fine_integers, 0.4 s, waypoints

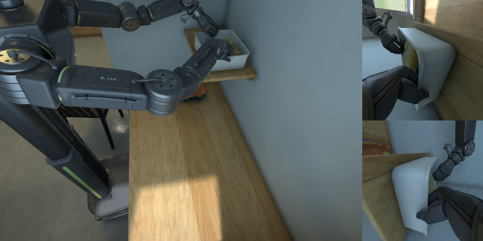R 731 -25 418, 75 -5 -66, 10 99 5, 0, tips 12 35 104, 17 45 105, 3 46 104, -11 46 103, -24 43 92. L 769 210 417, 75 5 -66, 3 99 11, 0, tips 12 -35 104, 18 -47 105, 3 -46 104, -11 -46 102, -23 -45 92. Base. Camera 297 -626 864, 21 58 -78, 95 -32 2
73124,-2521,41764,1453,22887,4,0,1183,3463,10432,1684,4524,10502,337,4591,10445,-1058,4586,10334,-2361,4305,9220,76863,20993,41671,974,22907,1142,0,1234,-3508,10399,1821,-4660,10459,317,-4634,10418,-1051,-4607,10182,-2345,-4488,9179,0,0,0

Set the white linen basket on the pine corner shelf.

73113,-2749,41760,1475,22904,2,425,1167,3155,10439,1536,4874,10531,335,4926,10472,-1077,4914,10272,-2359,4654,9217,76953,21026,41532,959,22931,1140,441,1225,-3187,10437,1823,-4957,10484,318,-4931,10455,-1055,-4937,10207,-2344,-4859,9178,-5,2,4
